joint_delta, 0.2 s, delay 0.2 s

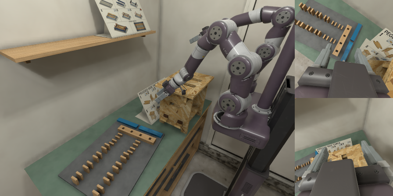R joints 12 -19 1 125 6 15 -7, 445 -262 1467, 83 -14 -53, -17 -99 0, 94. L joints -16 3 33 119 73 -28 -37, 462 180 1191, 60 29 -74, 45 -89 1, 66. Torso joints 898. Base. Camera 26 868 1678, 52 -68 -52, -80 -60 0

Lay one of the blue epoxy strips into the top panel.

R500500500500498500502500 L505571666371284504685500 B500500500
